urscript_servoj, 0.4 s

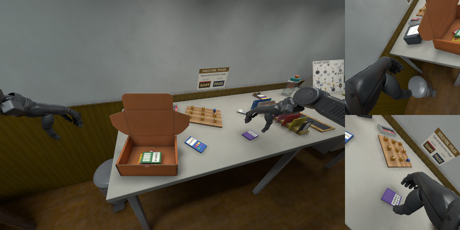R joints 112 60 -100 65 113 -59 -29, 630 -426 75, 1 1 -100, 87 49 1, 67, tips 15 5 124, 21 88 125, 4 88 125, -13 89 122, -27 89 109. L joints 99 76 -66 95 95 -75 -4, 522 403 143, 0 0 -100, -91 41 0, 64, tips 15 -7 124, 21 -86 126, 4 -86 125, -13 -87 122, -26 -82 111. Torso joints 170. Base. Camera 180 -1 447, 82 -1 -57, -1 -100 0
servoj([1.9619, 1.0478, -1.7476, 1.1378, 1.9668, -1.0227, -0.5034]) # right
rq_move(76) # right
set_thumb([0.015, 0.005, 0.124]) # right
set_index([0.021, 0.088, 0.125]) # right
set_middle([0.004, 0.088, 0.125]) # right
set_ring([-0.013, 0.089, 0.122]) # right
set_little([-0.027, 0.089, 0.109]) # right
servoj([1.7264, 1.3222, -1.1565, 1.6622, 1.6535, -1.3110, -0.0762]) # left
rq_move(85) # left
set_thumb([0.015, -0.007, 0.124]) # left
set_index([0.021, -0.086, 0.126]) # left
set_middle([0.004, -0.086, 0.125]) # left
set_ring([-0.013, -0.087, 0.122]) # left
set_little([-0.026, -0.082, 0.111]) # left
set_torso([0.170])
set_base([0.000, 0.000, 0.0000])

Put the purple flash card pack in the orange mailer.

servoj([1.8622, 1.0628, -1.7458, 1.1736, 1.9403, -0.9155, -0.4948]) # right
rq_move(95) # right
set_thumb([0.015, 0.012, 0.124]) # right
set_index([0.021, 0.085, 0.125]) # right
set_middle([0.004, 0.085, 0.125]) # right
set_ring([-0.013, 0.087, 0.122]) # right
set_little([-0.027, 0.088, 0.109]) # right
set_little([-0.026, -0.086, 0.110]) # left
set_base([0.000, 0.000, 0.0001])
